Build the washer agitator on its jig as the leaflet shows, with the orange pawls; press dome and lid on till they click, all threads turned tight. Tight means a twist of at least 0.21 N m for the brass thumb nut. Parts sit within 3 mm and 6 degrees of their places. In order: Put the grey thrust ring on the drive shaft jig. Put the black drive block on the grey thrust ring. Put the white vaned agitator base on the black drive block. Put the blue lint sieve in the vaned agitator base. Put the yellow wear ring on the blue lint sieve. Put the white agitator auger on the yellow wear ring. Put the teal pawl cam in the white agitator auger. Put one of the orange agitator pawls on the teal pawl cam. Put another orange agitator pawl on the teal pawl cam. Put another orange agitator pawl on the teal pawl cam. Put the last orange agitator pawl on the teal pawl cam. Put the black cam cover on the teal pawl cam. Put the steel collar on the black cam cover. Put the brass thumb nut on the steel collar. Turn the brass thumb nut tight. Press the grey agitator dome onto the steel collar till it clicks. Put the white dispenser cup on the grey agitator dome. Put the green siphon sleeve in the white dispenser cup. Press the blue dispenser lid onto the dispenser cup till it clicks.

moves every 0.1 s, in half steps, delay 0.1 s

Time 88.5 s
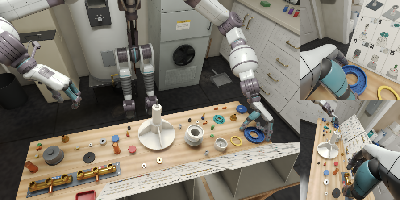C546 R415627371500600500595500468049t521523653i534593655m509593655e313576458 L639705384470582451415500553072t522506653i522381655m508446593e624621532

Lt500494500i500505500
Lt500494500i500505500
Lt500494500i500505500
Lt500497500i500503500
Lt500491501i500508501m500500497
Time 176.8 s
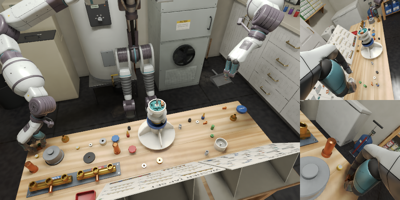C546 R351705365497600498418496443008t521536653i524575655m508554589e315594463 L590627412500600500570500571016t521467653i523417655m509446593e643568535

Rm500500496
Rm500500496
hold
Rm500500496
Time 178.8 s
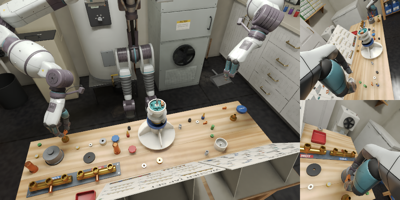C546 R397674369498600496473495404008t521536653i524575655m509555579e314587460 L590627412500600500570500571016t521467653i523417655m509446593e643568535

R570466507500460498500
R568468506499460498500
R569468504499462498500
R568468506500462498500
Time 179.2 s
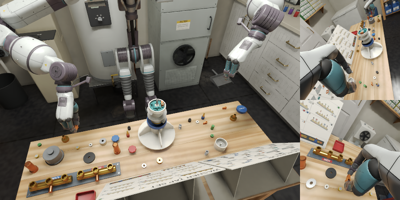C546 R413666370499600495502495400008t521536653i524575655m509555579e316588458 L590627412500600500570500571016t521467653i523417655m509446593e643568535

R568468506500460498500t503515496
R568470506500460498500
R567470506500462498500e515502473
R567468506500462498500
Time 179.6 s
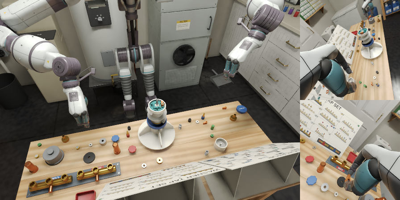C546 R428660372500600496530496405008t522536653i524575655m509555579e319590453 L590627412500600500570500571016t521467653i523417655m509446593e643568535

R568468506500460498500
R569468504500460498500
R569470504500462500500
R570470507500462500500
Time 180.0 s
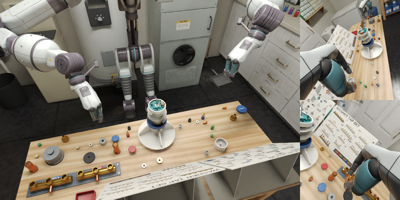C546 R442653373502600496556496417008t522536653i524575655m509555579e324592445 L590627412500600500570500571016t521467653i523417655m509446593e643568535

R572470507500462498500
R573468505500462498500
R573468505500460498500
R577466506500460498500
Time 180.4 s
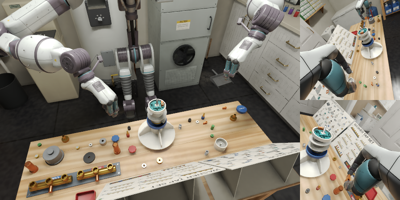C546 R456647374503600496575496434008t522536653i524575655m509555579e329595438 L590627412500600500570500571016t521467653i523417655m509446593e643568535

R581468507502462500500e555508441
R583466507502462500500
R587464504500462500500
R593464508500462498500
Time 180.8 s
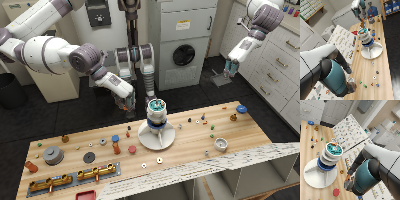C546 R475639375503600498592496461008t522536653i524575655m509555579e345598423 L590627412500600500570500571016t521467653i523417655m509446593e643568535

R599462509500462498500
R603462508500464500500
R599470507500468500500
R589480507500474500500
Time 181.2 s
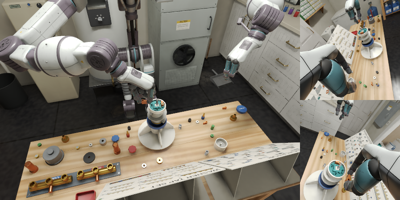C546 R494632377504600499599496485008t522536653i524575655m509555579e360599412 L590627412500600500570500571016t521467653i523417655m509446593e643568535

R562504507500484500500e558504471
R528532503500494498500
R504544501
R496544501
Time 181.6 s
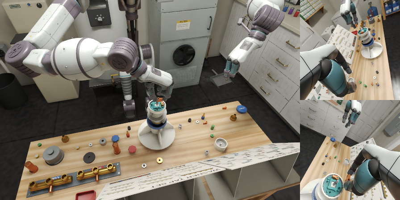C546 R508633378504600500600496498008t522536653i524575655m509555579e373601406 L590627412500600500570500571016t521467653i523417655m509446593e643568535

R498528500
hold
R502502499
hold
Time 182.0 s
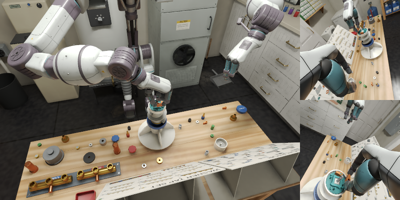C546 R507639378505600500600495498008t522536653i524575655m509555579e372604407 L590627412500600500570500571016t521467653i523417655m509446593e643568535

hold
R498502501
R494504499501500502500
R494508499
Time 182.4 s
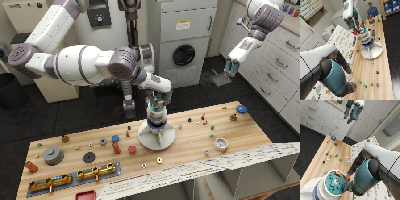C546 R507640378505600500600495498008t522536653i524575655m509555579e372604407 L590627412500600500570500571016t521467653i523417655m509446593e643568535

R496508499501500502500
R498510500
R500510498
R500510500
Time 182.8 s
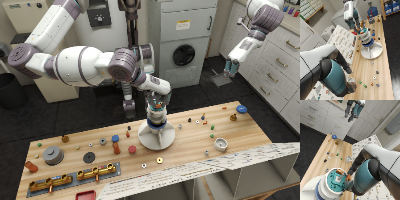C546 R506641378503600501600497498008t522536653i524575655m509555579e372604408 L590627412500600500570500571016t521467653i523417655m509446593e643568535

R500510500
R500510500
R500512500
R500508500
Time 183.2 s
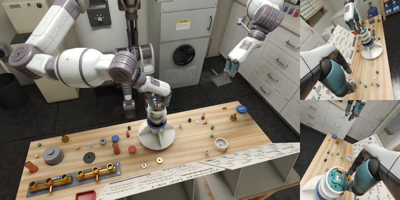C546 R506643378503600501600497498008t522536653i524575655m509555579e372605408 L590627412500600500570500571016t521467653i523417655m509446593e643568535

R500504500
R500500500
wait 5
Rt501511497i502489497
Rt500504499i500496499
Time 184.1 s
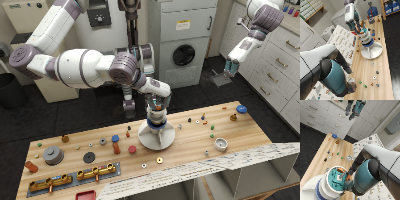C546 R506644378503600501600497498008t522536653i524576655m509555579e372606408 L590627412500600500570500571016t521467653i523417655m509446593e643568535

Rt500499500i500501500
hold
Rt500499500i500501500
Rt500499500
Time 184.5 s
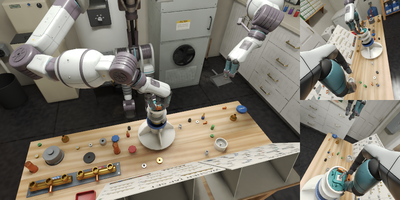C546 R506644378503600501600497498011t521535653i523578655m509555579e372606408 L590627412500600500570500571016t521467653i523417655m509446593e643568535

Rt500497500i499502500
Rt500495500i499504499
Rt500495500i499504499
Rt501495500i500502500
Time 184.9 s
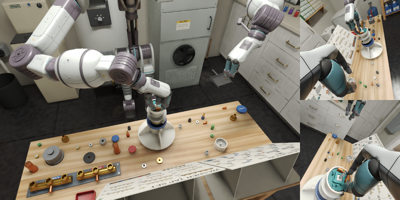C546 R506644378503600501600497498015t521532653i523580655m509555579e372606408 L590627412500600500570500571016t521467653i523417655m509446593e643568535

R500498500 L498502500t500501500i500499500
R498482500 L495510497500502500500
R498462500t500501500m500500502 L489522493500504500500
R498446500t500503500i500502500m500499507 L484550490500506500500
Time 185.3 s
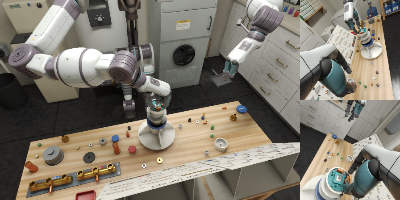C546 R506642377503600501600497498020t522528653i523581655m509555579e372605408 L589628411500600500571500570017t521468653i523416655m509446593e643569535

R496440499t500504500m500499504 L480580487498510501500
R480440497500502500500t499503500m500499508 L479598487498514501500
R459446499t499502500m500500506 L479604487498516501500
R425462494500506500500m500500506 L477606486498518501500
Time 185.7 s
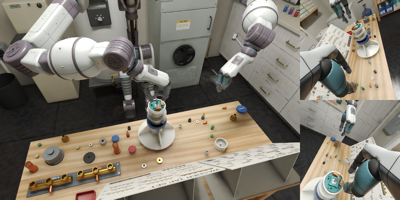C546 R502628377503600500600497497016t522532653i523584655m509554588e369599407 L585649408499600499578501563017t521468653i523416655m509446593e641579528

R399478492501508502500 L477608486498520501500
R385490491501510502500m500500503e404470549 L476608488498520501500e483556461
R385492491502512500500e403466555 L476606488498518501500e480554462
R387496492502512500500 L480606487498516500500e478558464
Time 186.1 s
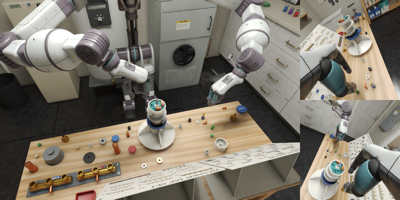C546 R479624376503600500599497489016t521533653i523584655m509554592e349592417 L580672405497600498586504551017t521468653i523416655m509446593e638592520

R389498492501512502500 L482608490500516500500e475562465
R389498492500512502500 L486598490500512502500e476554472
R387502492500514502500 L489584493498508500500
R387502492501514502500 L495560497
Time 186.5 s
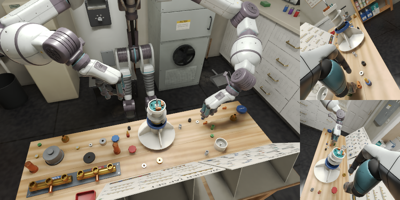C546 R455624374502600499598498480016t521533653i523584655m509554592e331585432 L576693403496600498590505543017t521468653i523416655m509446593e632604513

R387504492501512502500 L498540501
R387504492501512502500 L500522502500500500500
R389506492501512502500
R398508490500510502500
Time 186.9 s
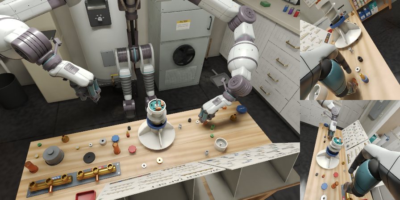C546 R431625372501600500596499471016t521533653i523584655m509554592e318575448 L576698403496600498591505542017t521468653i523416655m509446593e631607513

R410510491500506500500
R432510490502504500500
R457508492
R481506495
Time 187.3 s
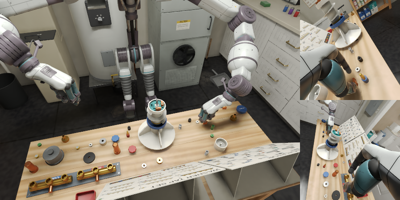C546 R416626371501600500595499468016t521533653i523584655m509554592e312570456 L576698403496600498590504542017t521468653i523416655m509446593e631606513

hold
hold
R500500500
L500502500
L504512499500496500500
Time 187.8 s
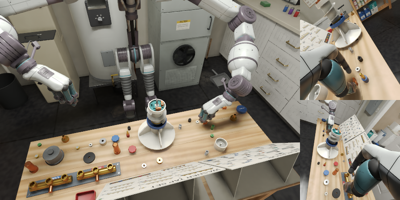C546 R415627371500600501595500468016t521533653i523584655m509554592e312569457 L576698403496600498591504542017t521468653i523416655m509446593e631607513

L506524499500494500500
L504528499
L502524500
L500516500
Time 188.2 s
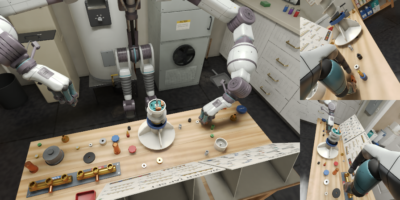C546 R415627371500600501595500468016t521533653i523584655m509554592e312569457 L577703403496600498589504545017t521468653i523416655m509446593e630609513

hold
hold
Lt500498500i500501500
Lt500495500i500505500
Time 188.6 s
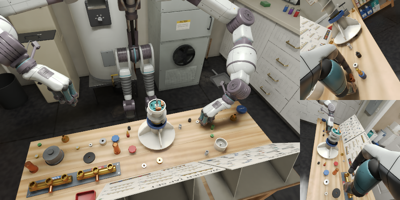C546 R415627371500600501595500468016t521533653i523584655m509554592e312569457 L577704403496600498589504545017t521468653i523416655m509446593e630609512

hold
Lt500495500i501505500
Lt500496500i501505500
Lt500496500i501505500
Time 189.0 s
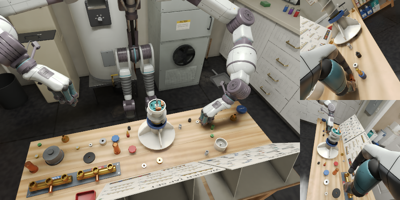C546 R415627371500600501595500468016t521533653i523584655m509554592e312569457 L577704403496600498589504545010t521464653i524422655m509446593e630609512

Lt500498499i500502499
Lt501492498i501507498m500500497
Lt501486496i501512496m500501496
Lt501485496i502513496
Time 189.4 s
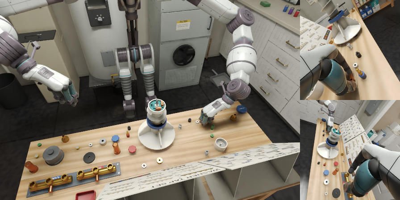C546 R415627371500600501595500468016t521533653i523584655m509554592e312569457 L577704403496600498589504545008t522463653i524423655m509446591e630609512

Lt501485496i502513496m500500496
L500500500m500500496
Lm500500496
Lm500500496
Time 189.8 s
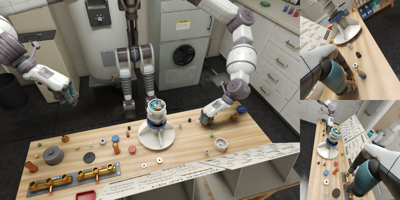C546 R415627371500600501595500468016t521533653i523584655m509554592e312569457 L577704403496600498589504545007t521462653i524423655m509446587e630609512

hold
Lm500500496
hold
L500498500t502486496m500500497
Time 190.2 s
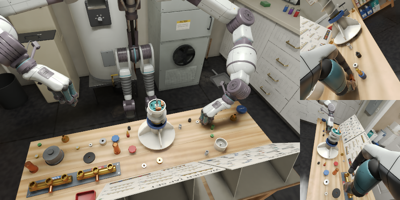C546 R415627371500600501595500468016t521533653i523584655m509554592e312569457 L577704403496600498589504545007t521462653i524423655m509446582e630609513

L500486500
L500472500500498500500m500499498
L494460499500496500500
L486454497500494500500
